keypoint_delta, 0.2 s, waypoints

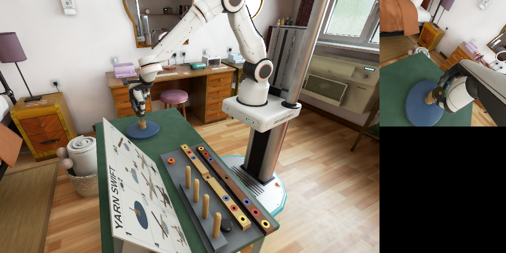R -265 445 886, -1 100 1, -61 -1 79, 27, tips 22 44 175, 34 93 178, 9 92 178, -14 61 79, -31 60 72. Base. Camera 577, 0 53 85, 100 0 0

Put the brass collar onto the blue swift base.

R502502500492500511510500488t500500500i500495499m500497499r500500500l501500500 B500500500
